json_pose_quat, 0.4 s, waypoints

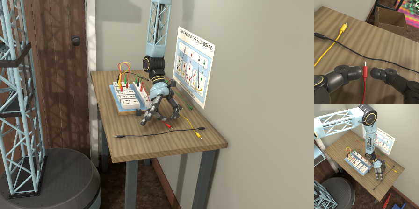R 600 -366 36, 15 -69 -71, -93 -35 14, 13, tips 0 -20 158, 30 124 157, 0 17 160, -30 119 162. Camera 265 -1342 616, 24 86 -44, 97 -23 8
{"arm": {"position": [0.600, -0.366, 0.036], "rotation": [0.269, 0.773, -0.505, 0.274], "gripper": 0.013, "thumb": [0.000, -0.020, 0.158], "index": [0.030, 0.124, 0.157], "middle": [0.000, 0.017, 0.160], "ring": [-0.030, 0.119, 0.162]}}

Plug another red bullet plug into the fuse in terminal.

{"arm": {"position": [0.597, -0.365, 0.006], "rotation": [0.267, 0.774, -0.501, 0.280], "gripper": 0.014, "thumb": [0.000, -0.019, 0.158], "index": [0.030, 0.125, 0.157], "ring": [-0.030, 0.124, 0.157]}}
